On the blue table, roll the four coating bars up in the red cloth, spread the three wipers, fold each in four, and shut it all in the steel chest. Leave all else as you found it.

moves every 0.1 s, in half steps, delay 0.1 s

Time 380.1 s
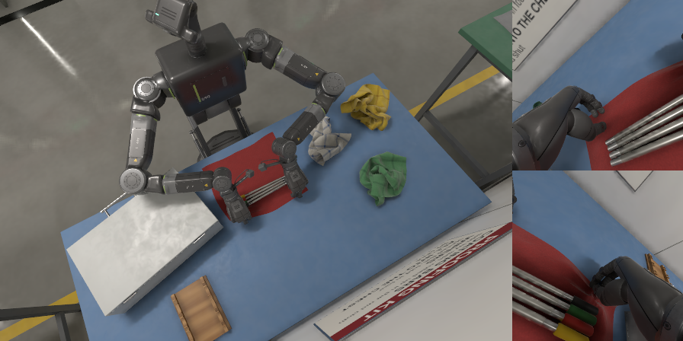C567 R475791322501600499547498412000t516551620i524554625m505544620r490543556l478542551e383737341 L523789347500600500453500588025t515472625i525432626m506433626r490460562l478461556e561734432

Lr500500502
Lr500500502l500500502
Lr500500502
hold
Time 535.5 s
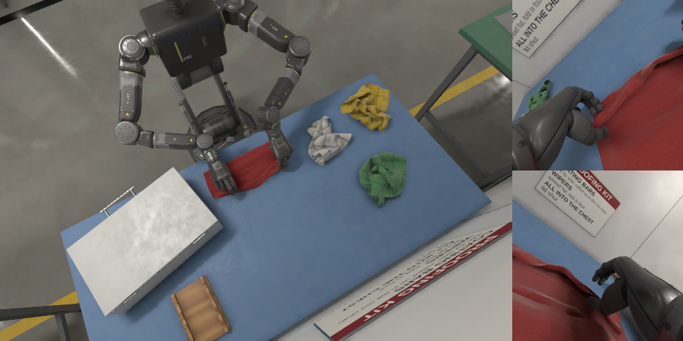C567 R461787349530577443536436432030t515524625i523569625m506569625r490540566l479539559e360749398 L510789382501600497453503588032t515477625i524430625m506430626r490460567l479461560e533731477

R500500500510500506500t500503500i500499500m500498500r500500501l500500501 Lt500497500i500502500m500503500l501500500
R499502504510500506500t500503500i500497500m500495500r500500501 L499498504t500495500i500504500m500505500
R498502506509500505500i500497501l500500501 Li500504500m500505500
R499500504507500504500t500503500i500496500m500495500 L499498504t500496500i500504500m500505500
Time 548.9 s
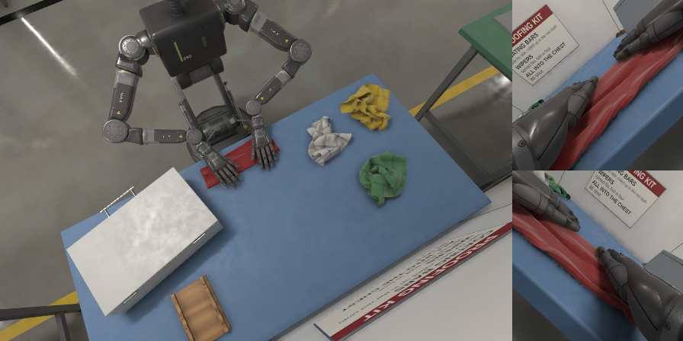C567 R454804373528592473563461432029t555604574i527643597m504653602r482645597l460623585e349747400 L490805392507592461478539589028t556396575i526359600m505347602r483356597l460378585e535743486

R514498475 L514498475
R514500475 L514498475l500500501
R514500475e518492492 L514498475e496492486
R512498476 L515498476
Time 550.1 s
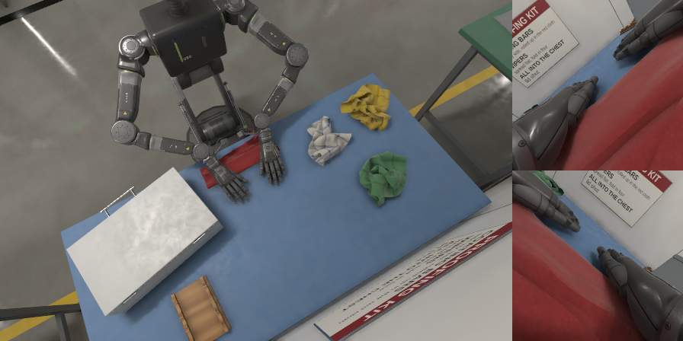C567 R463805357528592473562461432029t555604574i527643597m504653602r482645597l460623585e359746397 L499805376507592461478539589028t556396575i526359600m505347602r483356597l460378585e531741478

R514498475 L515498476
R512498476 L513500479l500500501
R507496485 L507496485
hold
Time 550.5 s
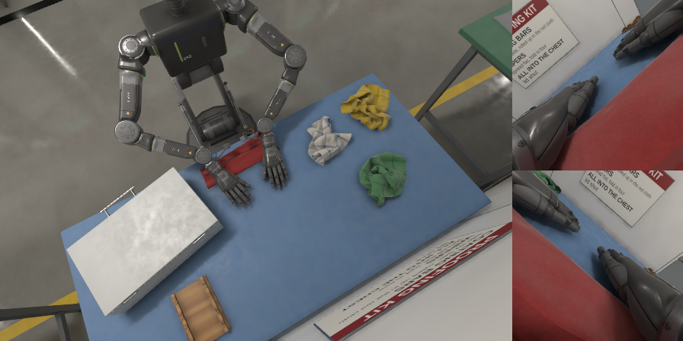C567 R466805352528592473563461432029t555604574i527643597m504653602r482645597l460623585e363745396 L502806371507592461478539589028t556396575i526359600m505347602r483356597l460377585e529740476

hold
L499498504
hold
Ll500500499
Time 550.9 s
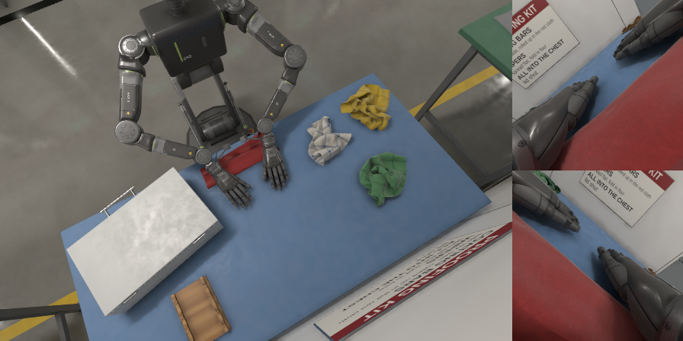C567 R466805352528592473562461432029t555604574i527643597m504653602r482645597l460623585e363745396 L502805371507592461478540589028t556396575i526359600m505347602r483356597l460377586e529740476

R499494504 L499494504
R493476515e488484495 L494474513
R485456529498500499500e474476493 L485456529498500499500
R473462553e460486500 L473462553
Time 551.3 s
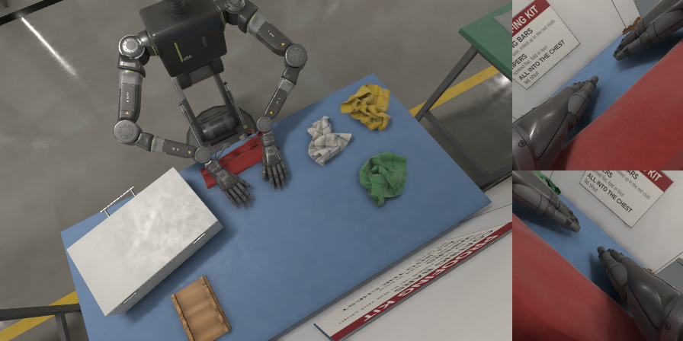C567 R464801354529592472562460433029t555604574i527643597m504653602r482645597l460623585e360743396 L501801374507592461478540589028t556396575i526359600m505347602r482356597l460378585e531738477

R461482572e451502508 L461482572
R456496581e451510513 L456494581
R457496584498500499500e453510515 L454498584
R457496584e456510515 L455496583498500499500
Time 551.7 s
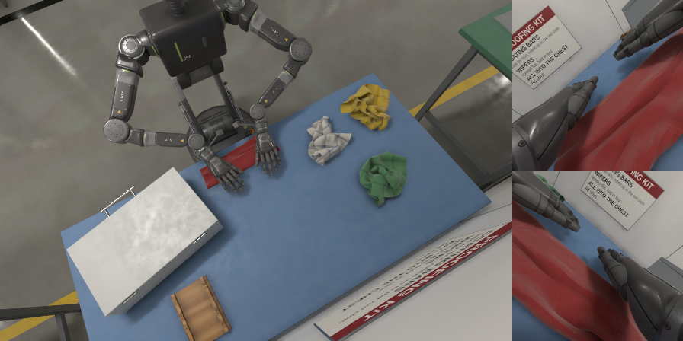C567 R456798370529591471562459433029t555604574i527643597m504653602r482645597l460623585e350744398 L492799389508591460478541589028t556396575i526359600m505347602r483356597l460378585e536739484

R459500581e461510514 L458500580
R467508566 L465506565
R475516547 L475516547
R486520525 L486520525e498512506
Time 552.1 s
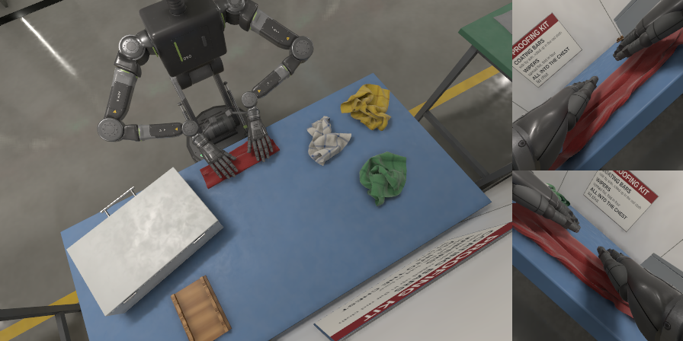C567 R449800383529591471562459433029t555604574i527643597m504653602r482645597l460623585e343747401 L485800403508591459478541588028t556396575i526359600m505347602r483356597l460378585e537743489

R495516509 L495518509e497506500
R500514503 L500514500e498504499
R502514501 L499514502e498506499
R502514501 L499512502
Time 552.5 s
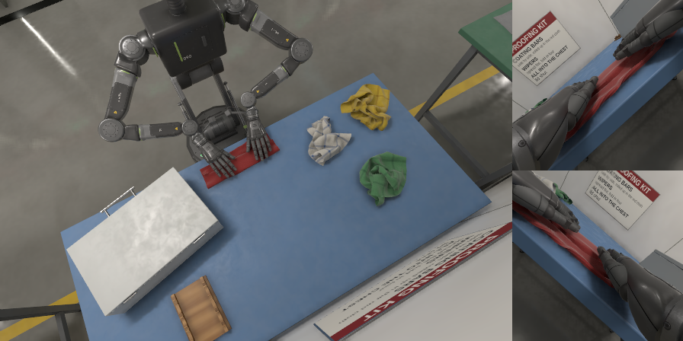C567 R448803384529591471562459433029t555604574i527643597m504653602r482645597l460623585e343748402 L484804404508591460478541589028t556396575i526359600m505347602r483356597l460378585e536744489

R500512500 L500512500
R504506493 L505510494i501497496
R509504484 L510506485
R512502476l500499500 L514502478502500501500i501498497
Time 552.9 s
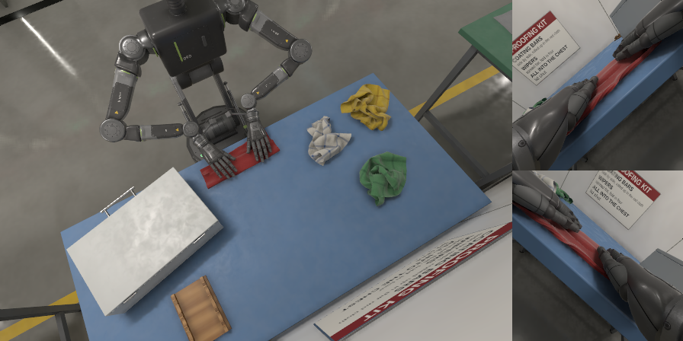C567 R449805383530591471562458433030t555604574i527644596m504653602r482645597l460624584e344749402 L485805402508591459478542588030t556396575i527356597m505347602r483356597l460378585e536745489

R514502475 L515502473i501498496
R514502475 L514502475i501498496
R514502475 L514500475i501498496
R512500476l500497503e515490492 L514500478i501498495l500500501e498490487
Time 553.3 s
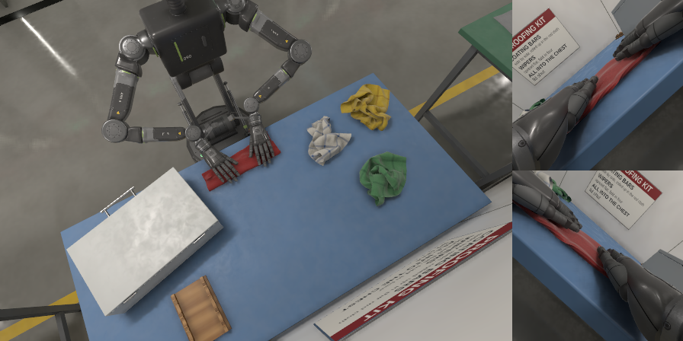C567 R452805378529591471562459433029t555604574i526644597m504653602r482645597l460624583e347749401 L488806397508591459478541588030t555396574i527356596m505347602r483356597l460377585e535744487

R512498476l500498503 L514500478i500498496
R512498476 L512500476i500499498
R512500476t500500501l500501500 L512500476
R512500476 L512500476i500499498
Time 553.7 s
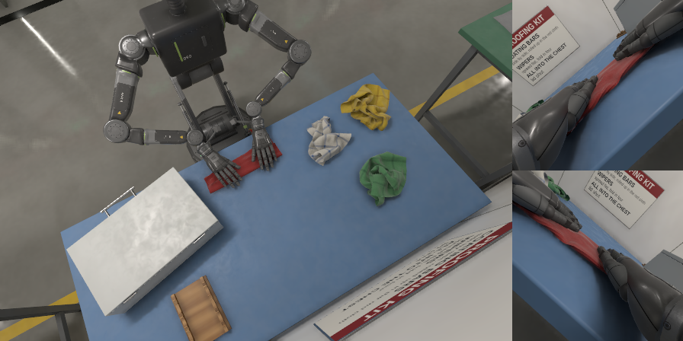C567 R455805372529591471562459433029t556604574i526644597m504653602r482645597l460623586e349748400 L491806392507591459478541588029t556396574i527357597m505347602r483356597l460377586e534743485

R511500478 L513498479i500499499
R506500487t500499501 L509498487
hold
Rt499499501 Li500498498
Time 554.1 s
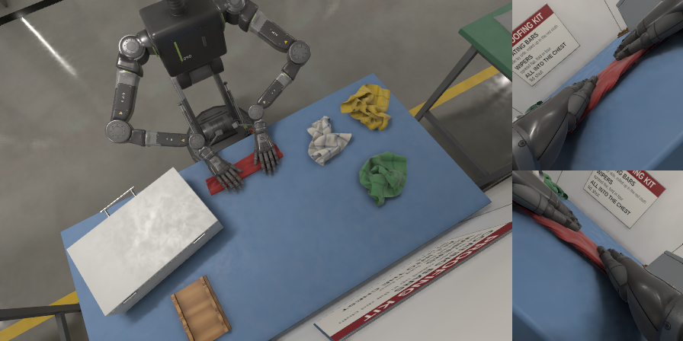C567 R456805369529591471562459433029t556604574i526644597m504653602r482645597l460623585e351748399 L493806388507591460478541588029t556396574i527356597m505347602r483356597l460377586e534743484

hold
Rt500500502 L499500502
Lt500501501
hold
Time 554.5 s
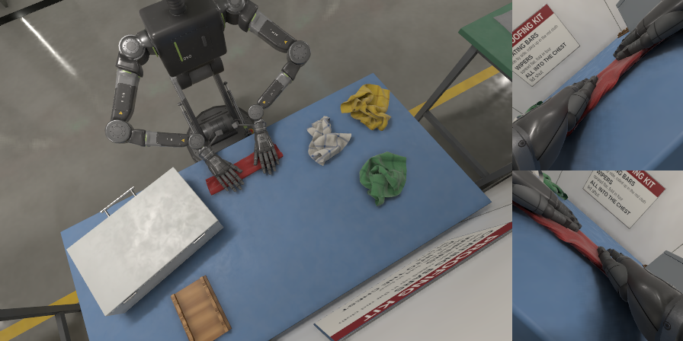C567 R456805369530591471562459433030t555604574i526644597m504653602r482645597l460623585e351748399 L493806388507591459478541588029t555396574i527356596m505347602r483356597l460377586e534743484

R499500502
hold
hold
hold
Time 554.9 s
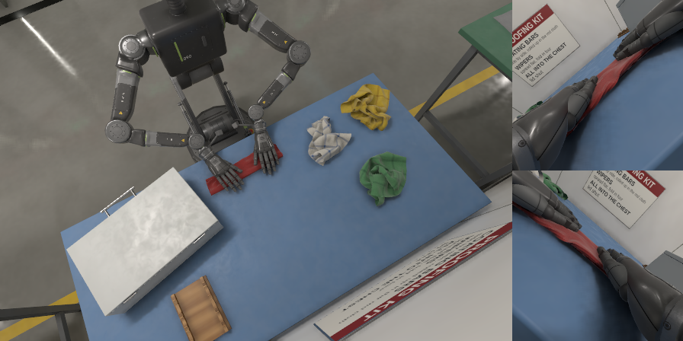C567 R456805369530591471562459433030t556604574i526644597m504653602r482645597l460623585e351747399 L493806388507591459478541588030t555396574i527356596m505347602r483356597l460377586e534743484

Lt500501502
R501500498 L503500497
R508500488 L508500488
R513500479 L513500479
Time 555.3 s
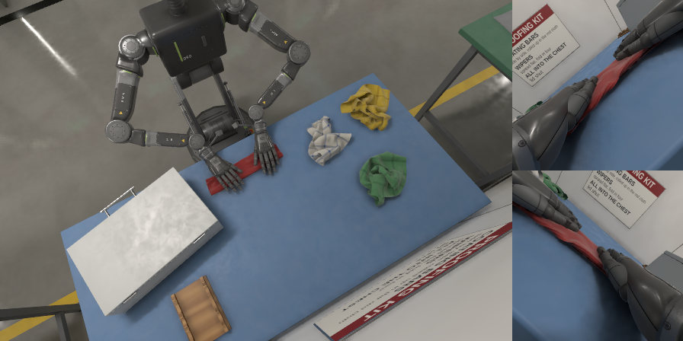C567 R457805368530591471562459433030t556604574i526644597m504653602r482645597l460623585e352747399 L493806388507591459478541588030t555396574i527356596m505347602r483356597l460377586e534743484

R514500475 L514500475e493492483
R514500475 L514500475t501501501e493490483
R511500475 L514500475
R511502475 L514500475
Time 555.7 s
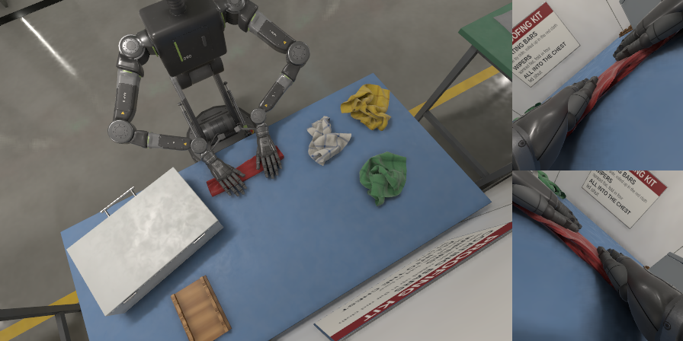C567 R460805363530591471562459433030t556604574i526644597m504653602r482645597l460623585e355747398 L496806382507591459478541588030t556396575i527356596m505347602r483356597l460377586e532741481

R512502476 L514500475
R512502476t499500501e519492493 L514500475
R512500476t498500501 L514502475
R512500474t497500501 L514500475
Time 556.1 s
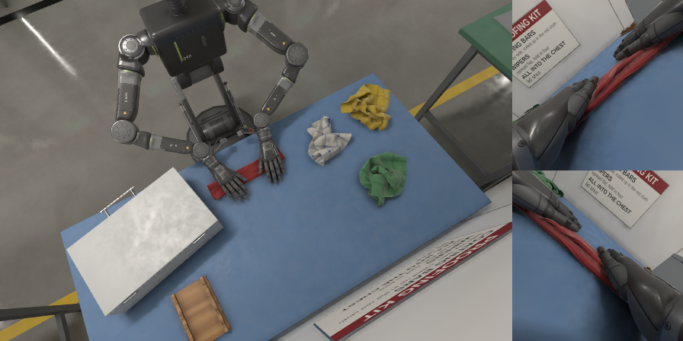C567 R463805358530591471562459433029t555604574i526644597m504653602r482645597l460623585e359746397 L499806377507591460478541588030t556396575i527356596m505347602r483356597l460377586e531741479

R512502476 L514500475
R512502476t498500501 L514500475
R512500476t498500501 L514500475e489494482
R512500474t498500501 L514500475e487494481
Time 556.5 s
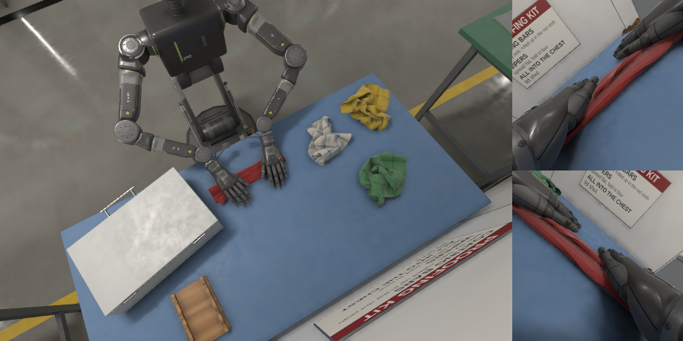C567 R466805353530591472562459433029t553604574i526644597m504653602r482645597l460623585e363745396 L502806372507591460478541589031t556397575i527356596m505347602r483356597l460377586e529741476

R511502475 L512500474e487498484
R509494481t498500501 L510494479t500499499e492496488
R504482493 L505482491e499488492
R500468500 L500468500t499499499
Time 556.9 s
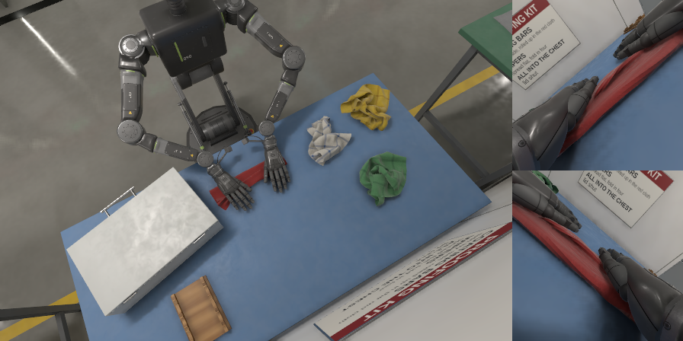C567 R468805348529591472562459433029t551604575i526644597m504653602r482645597l460623585e365744396 L504805368507591460478541589030t556396574i527356596m505347602r483356597l460377586e528739474

R498460506t502500500 L499460504
R493462518t503500499 L491464516
R483470535t504500499 L481470534
R474476549e465488501 L474476552e522488524
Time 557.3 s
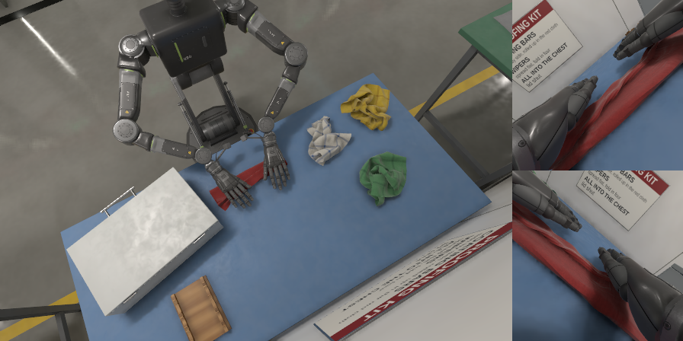C567 R466798351529591471562459433029t554604575i526644597m504653602r482645597l460623585e361740395 L502798371508591460478541589030t555396574i527356596m505347602r483356597l460377586e531735476

R470482559e462490501 L470480556e520490525
R477482549 L475484547e516492519
R488492526t501500500 L488492526
R496496507
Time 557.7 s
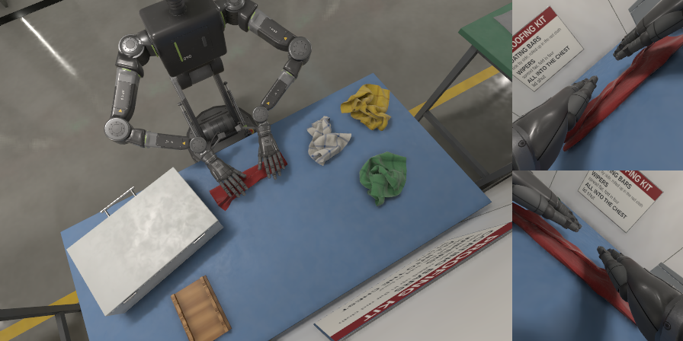C567 R461795361529591471562459433029t556604574i526644597m504653602r482645597l460623585e355739395 L497795380508591459478541588030t555396574i527356596m505347602r483356597l460377586e534734480

Rt501499500
Rt499500500
R499500504t499500500 L497498503
R493504515t498501500 L491504513
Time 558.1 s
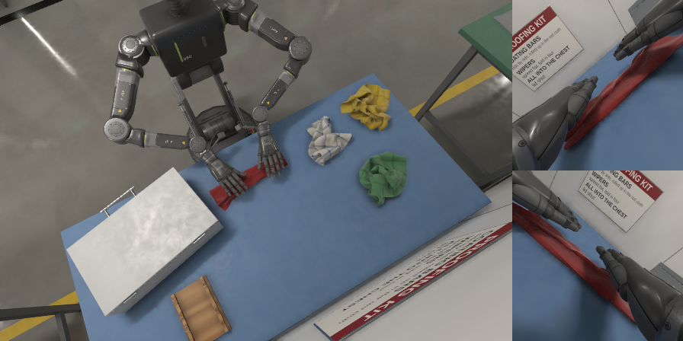C567 R461795360529591471562459433030t557603574i526644597m504653602r482645597l460623585e355739395 L497795380508591460478541589030t555396574i527356596m505347602r483356597l460377586e534734480

R486512525 L485510527
R483516532 L481516534
R483516535 L481516534
R488518524 L488518524
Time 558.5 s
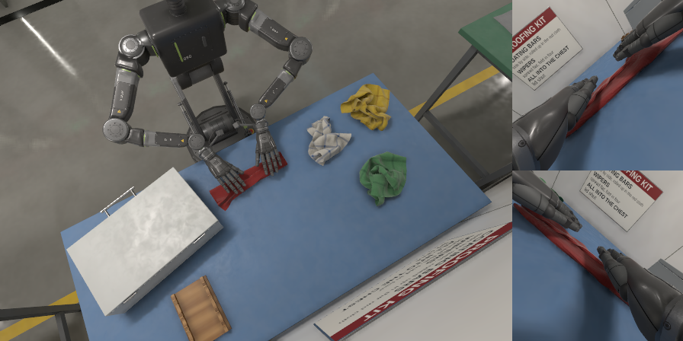C567 R458798366529591471562459433029t556604574i526644597m504653602r482645597l460623585e352742397 L494798385508591460478541589030t555396574i527356596m505347602r483356597l460377586e535737482

R494518510 L492520512
R499520504 L497522503
R500520503 L499520502
R500520503 L500518503e495506496
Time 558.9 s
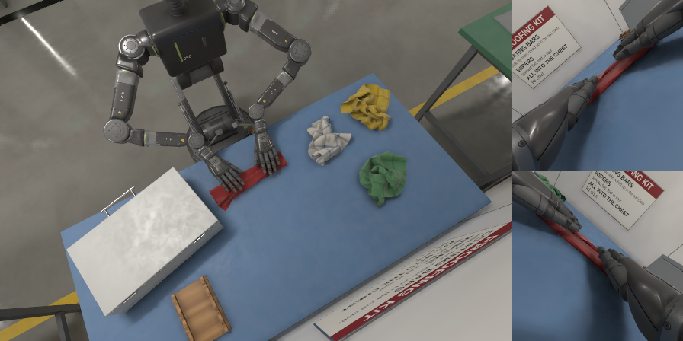C567 R457802367529591471562459433029t556604574i526644597m504653602r482645597l460623585e352745398 L493803387508591460478541589030t555396574i527356596m505347602r483356597l460377586e534740483

R499518502 L500516503
R505510494 L505510494498502499500
R510506485 L512504486
R515504479r500498503e521494494 L515500479
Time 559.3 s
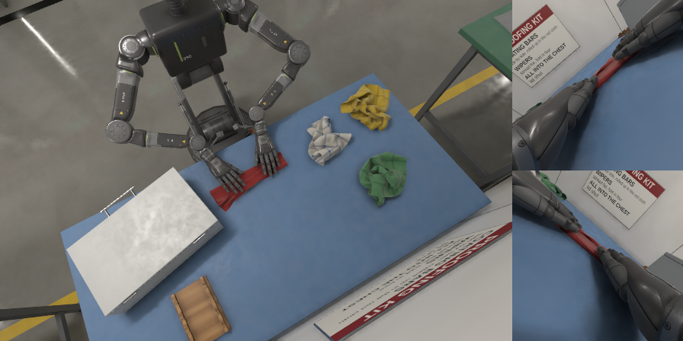C567 R458805366530591471562458433030t556604574i527644596m504654601r482647595l460623585e353747398 L494805385508591459479542588030t555396574i527355596m505347602r483356597l460377586e533741482

R517504477r500497503e522492493 L518500476
R515502479r500497503 L517498477
R517500480i500499502r500497503l500499500 L515498479
R518498479 L517498480
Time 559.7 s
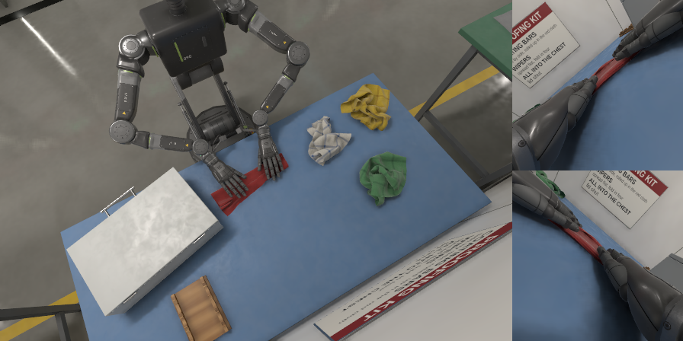C567 R462805361529591471562459433030t556604574i527644596m504653602r482644598l460624584e357746397 L498806380508591459479541589030t555396574i527356596m505347602r483356597l460377586e532741480

R518498479i500499501l500500499 L518498479t500500501
R517498477r500501500l501499501 L518498479
R515498479i500500499r500501499 L517498477
R515500479i500500499r500501499l500499501 L515498479t500501501e492492485
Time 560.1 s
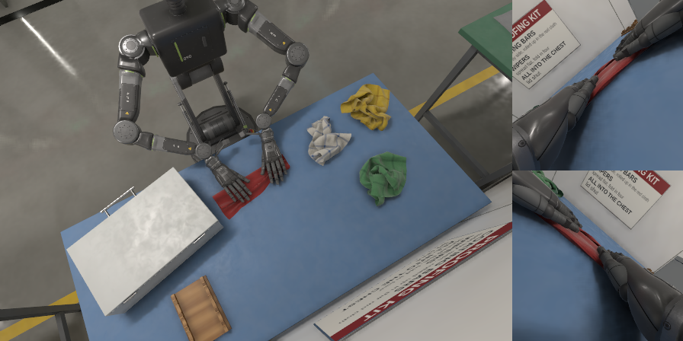C567 R465805356529591471562459433028t556604574i526642599m504653602r482645598l460623584e361745396 L501806376508591459479541589030t557396574i527356596m505347602r483356597l460377586e531740479

R517500477i500500499 L515498479t498500501
R517500477i501500498r500499500 L515498479t499500501
R515500479i501504493r500500499 L518500479
R517498480t500500501i501505491r500500498 L518500479
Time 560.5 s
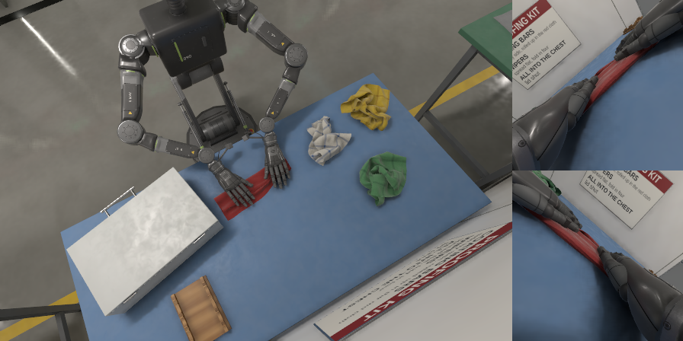C567 R469805352529591471562459433027t556604574i527640601m504653602r482641602l460622585e366745396 L505806371508591459479542589030t556396575i527356596m505347602r483356597l460377586e530739476

R517498477i500504495r500505492e527492497 L518500479
R518498479i500500499r500504494e527492497 L517500477t501501500
R517498477t501499501r500503497e525494498 L515500479
R517500480t500500501r500499502e527498499 L515500479t499500500
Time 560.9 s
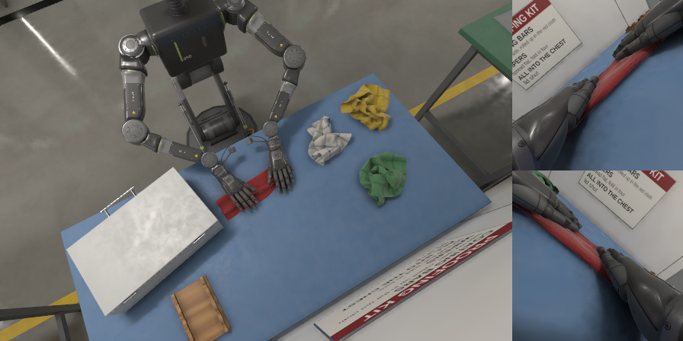C567 R473805347529591472562459433029t556604574i527643596m504653602r482646596l460622585e371744396 L509806366508591459479542588030t556397574i527356596m505347602r483356597l460377586e528739474

R515500479r500499502e528498501 L515500479
R515500479t501499501 L515500479
R515500476t498500501 L517500477
R517500477t500499501 L517500477
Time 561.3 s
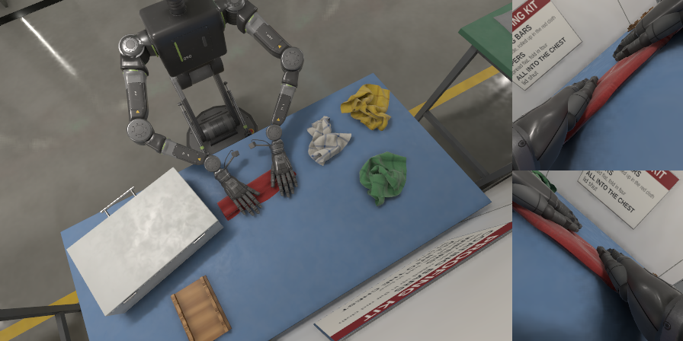C567 R476805342530591472562459433029t556604574i527643597m504653602r482645598l460622585e377743396 L512806361507591459479541589030t555396574i527356596m505347602r483356597l460377586e525739471

R517502477t499500501 L518500479
R515502479 L515500479
R515502479 L515500479
R515502479t500499500 L515502479
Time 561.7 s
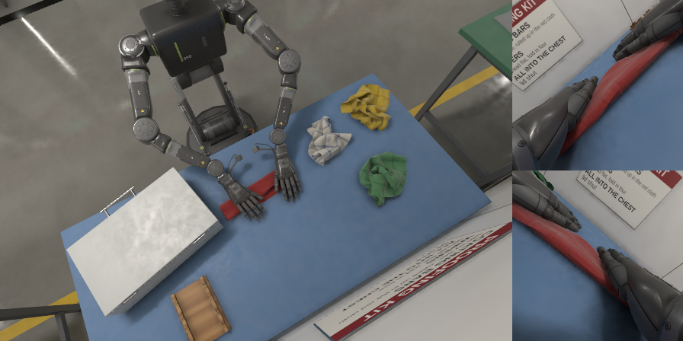C567 R480806338530591472562459433029t556604574i527643597m504653602r482645598l460622585e383743396 L515806357507591459479541589030t555396575i527356596m505347602r483356597l460377586e523739468

R515500479t501499500 L515500479
R508488488t501499500 L510488488t501500500
R503474500t501499501 L503472497e504474493
R497462503t500500501 L499460504
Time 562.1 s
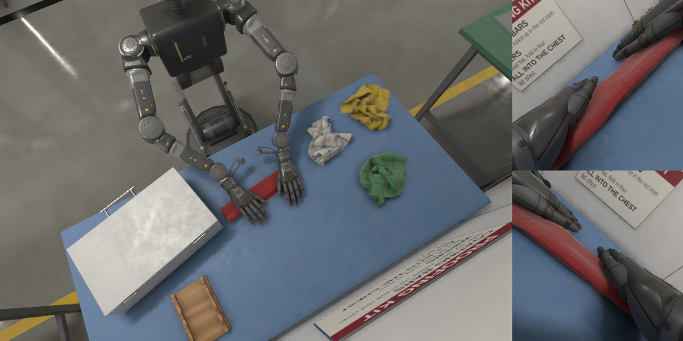C567 R482804335529591472562459433030t556603574i527643597m504653602r482645598l460622585e386741396 L518804354508591459479541589030t556396575i527356596m505347602r483356597l460377586e521737466

R496460507t500501500 L495458509
R489466519e478476489 L490468521
R481474534e465482488 L483474532
R478476541t498501500 L478476541
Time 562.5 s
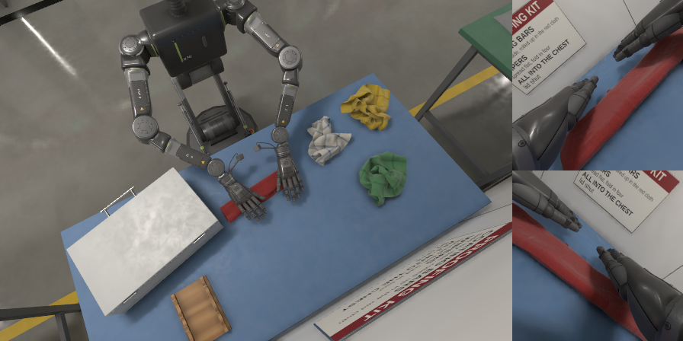C567 R480797338529591471562459433030t557604574i527643597m504653602r482645598l460622585e380736394 L516798357508591459479542589030t556396575i527356596m505347602r483356597l460377586e526732468

R476476546t497501500 L475476544
R478476544t497501500 L478476544
R479480543t499500500 L478480541
R486486528t502499500 L485486527
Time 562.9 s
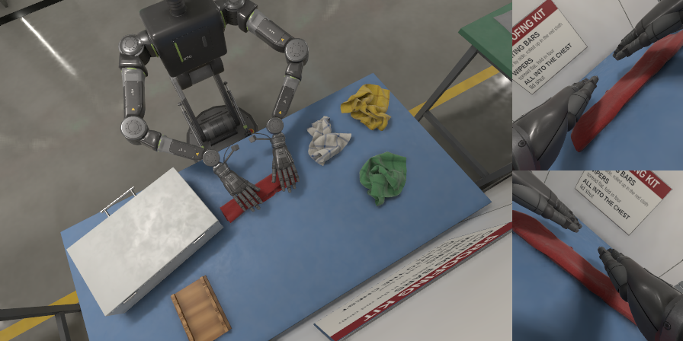C567 R475793347529591471562459433028t553605574i527643597m504653602r482645598l460622585e372735393 L511793366508591459479542588030t556396575i527356596m505347602r483356597l460377586e532729475

R492494512 L492494512
hold
hold
hold
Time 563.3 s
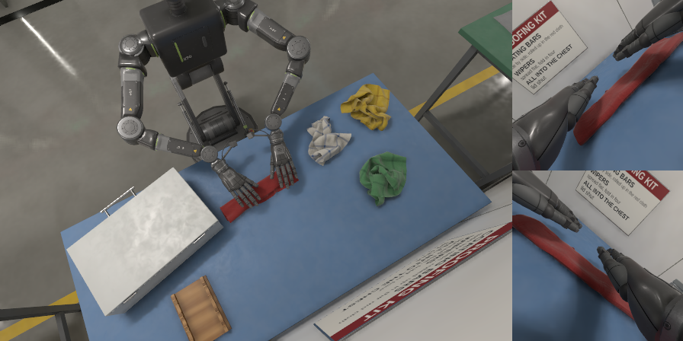C567 R474792348529591471562459433029t556604574i527643597m504653602r482645598l460622585e370735393 L510793367508591459479542589030t556396575i527356596m505347602r483356597l460377586e532729476

hold
hold
L497498503
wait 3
R498506509 L496506517e503498503
R496514517 L491514532e508504512
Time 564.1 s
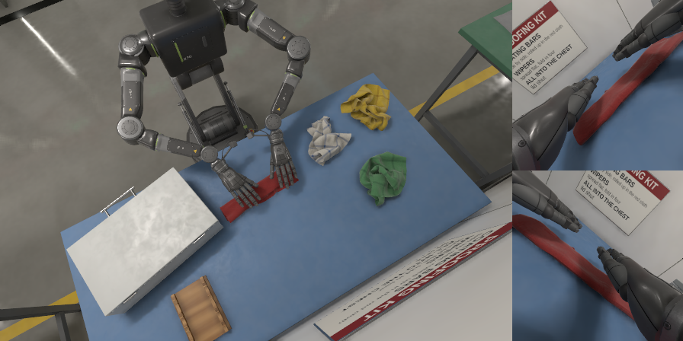C567 R474792348529591471562459433029t556604574i527643597m504653602r482645598l460622585e370735393 L510793368508591459479542589030t556396575i527356596m505347602r483356597l460377586e533729476

R493518520 L489518538e510512519
R493516520 L489518538
R493518520 L490518536
R493520518 L490520536
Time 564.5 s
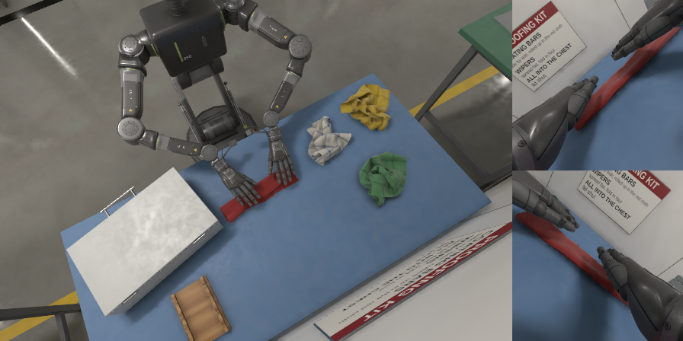C567 R473796352529591471562459433029t556604574i527643597m504653602r482645598l460622585e369739394 L508797375508591459479542588030t556396575i527356596m505347602r483356597l460377586e535732480

R495518512 L493518523
R496520507 L495520512
R499520504e506508502 L497518503
R499520502 L499520502
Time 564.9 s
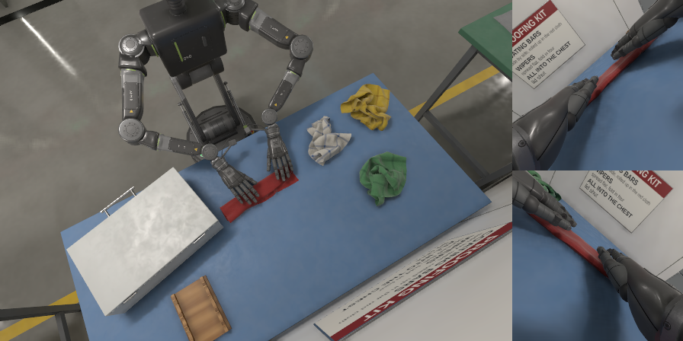C567 R473801354529591471562459433029t556604574i527643597m504653602r482645598l460622585e369742395 L507801379508591459479542588030t556396575i527356596m505347602r483356597l460377586e535735482

R499518502 L499520502
R499518502 L500518500
R504510495 L504510493
R506506487 L510504482
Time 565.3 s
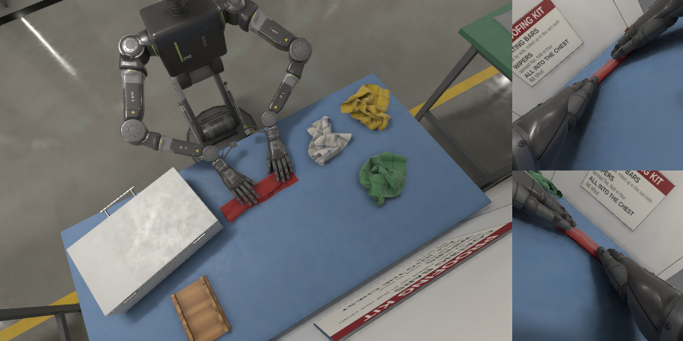C567 R473804354529591471562459433030t556604574i527644596m504653602r482647595l460623585e370743395 L507805379508591459479542588030t556396575i527355595m505347602r483356597l460377586e534738482

R509504481l500500501 L514502475e489494480
R510502479r500497503 L514500472
R510502479r500497503 L514498472
R511502481 L514500475
